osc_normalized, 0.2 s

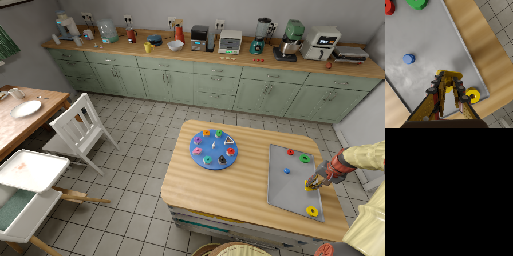R 567 -271 95, 1 0 -100, -45 -90 0, 14. Base. Camera 51 213 916, 62 22 -75, 33 -94 0

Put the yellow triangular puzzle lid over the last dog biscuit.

[0.103, 0.259, 0.078, -0.003, -0.008, -0.013, 0.88, 0.000, 0.000, 0.000]
